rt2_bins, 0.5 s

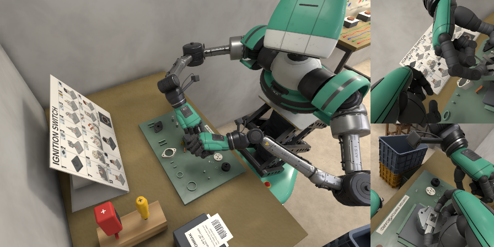R 527 -35 69, -20 1 -98, -5 100 2, 28, tips 17 18 107, 16 77 108, 6 45 63, -10 43 57, -22 42 51. L 605 67 88, 60 -14 -79, -63 53 -57, 2, tips 18 -34 106, 18 -60 108, 6 -44 75, -10 -40 66, -22 -39 59. Base. Camera 851 440 745, -34 -58 -74, -87 50 0

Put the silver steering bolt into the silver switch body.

0 128 128 128 128 128 128 169 128 124 128 126 134 130 128 128 128 128 128 128 128 128 128 128 128 128 128 128 128 249 128 128 128 128 128 128 128 128 128 128 128 128 128 128 128 128 128 128
